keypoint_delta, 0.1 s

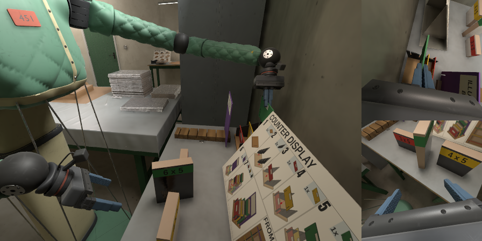R -216 393 339, 62 71 33, 57 -12 -82, 110. L 364 268 676, -12 84 -53, -98 -1 20, 3. Base. Camera 500, -2 44 90, 100 4 0

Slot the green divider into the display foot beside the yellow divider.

R500500500500500499500500500 L504513500506500500497500502 B500500500
